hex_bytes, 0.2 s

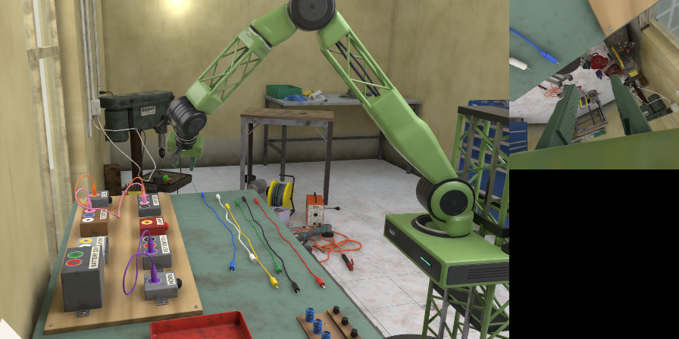R -229 413 1494, -15 81 57, -98 -18 0, 44. Base. Camera 1374, 1 27 96, 100 -2 0

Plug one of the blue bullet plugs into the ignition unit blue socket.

7CC6C28897D56856EE928800800800
